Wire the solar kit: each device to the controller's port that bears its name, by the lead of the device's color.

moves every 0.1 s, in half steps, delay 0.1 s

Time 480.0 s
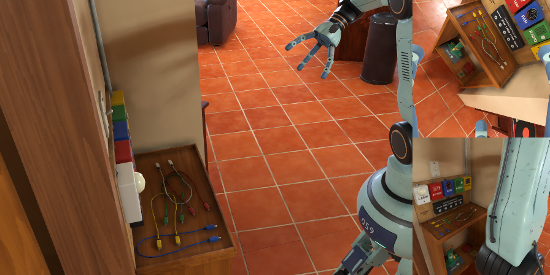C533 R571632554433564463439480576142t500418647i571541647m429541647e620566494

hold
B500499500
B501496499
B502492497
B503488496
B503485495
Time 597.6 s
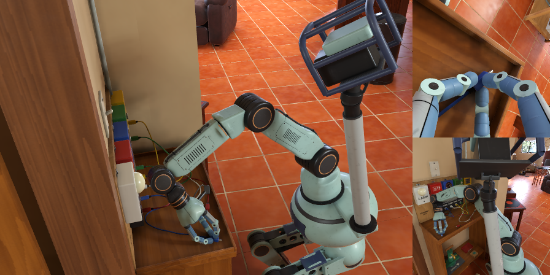C533 R490736469556582484516471406009t500486647i509505646m488508647e527656518

Ri495497498
hold
R500502500
R503492500
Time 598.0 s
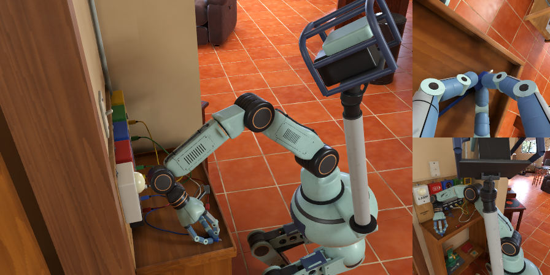C533 R490736469556582484516471406009t500486647i508505645m488508647e527656518

R504480501
R506466502t500507497i498499499m509492495
R506462502t500508496i498499499m510491493
R504474501t500509496m511490493
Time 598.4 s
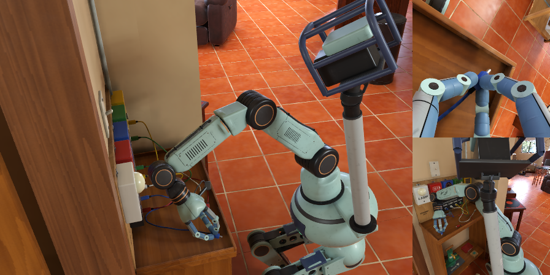C533 R491731469555582485516471406006t500487647i506503645m489508647e529654518

Rt500509495i497498498m511489492
hold
hold
R500472500498500506500t500512494i495497497m514487490
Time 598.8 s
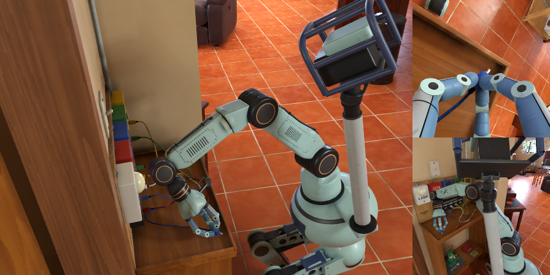C533 R492729469555582485516471406006t500487646i505503644m489508647e530653519

R500442503494500513500i494497497m514486489
R500414507490502517500t500513493m514485489
R495400511489504522500i496498498
R490392517488506524500
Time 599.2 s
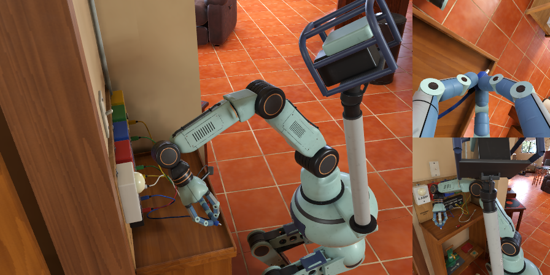C533 R491718469549585481518469407004t500487646i504502644m489507647e535647522

R489396526490514525500
R482402539493540524500t499513493i498498499m515484488
R477412547494568523500
R471428555493586517500t499515492i497498499m516483487
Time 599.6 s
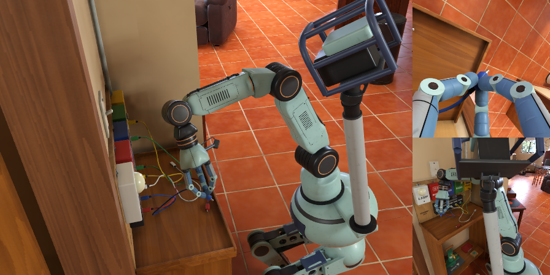C533 R487693476524591467504465407004t500487646i504502644m489507647e549637531

R469444561490596510500t499516491i495497497m518482485
R468462563488598504500t499518490i493496496m519481483
R466476562484598501500t499519489m520480482
R465486561480598498500t499519489
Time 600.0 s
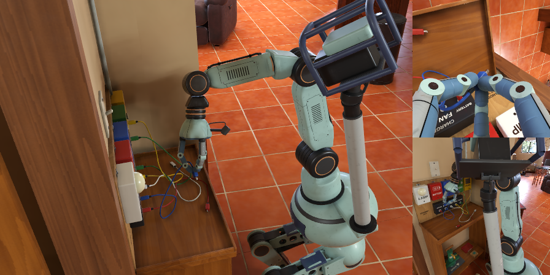C533 R480682489490588454445457428004t500487646i503502644m489507646e567630540

R466492562476596495500t499518490m520480483
R463498560473594493500
R459500559467594494500t499518490i495497497
R452504557465590495500
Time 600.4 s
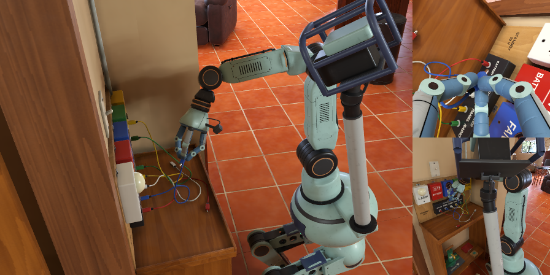C533 R471681502460580456413452491004t500487646i503502644m489507646e580628542

R444506556459590496500t499518490i496497498
R431510549455586495500t499518490
R421514542452580495500t499518489
R415520531458566497500t499518489i497498498m519479482
